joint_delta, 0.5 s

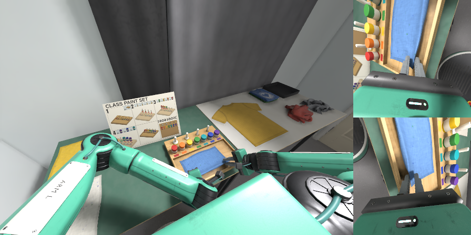R joints 72 108 -122 138 -159 23 -27, 321 -412 37, 56 22 -80, 82 -1 58, 13. L joints 75 -17 -115 111 -145 91 43, 319 -209 38, 55 -23 -80, -82 -1 -57, 14. Torso joints 683. Base. Camera 130 -37 642, 69 -29 -66, -39 -92 0

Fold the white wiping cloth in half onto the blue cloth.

R479520525516520498479500 L504494510512509517504500 B500500500
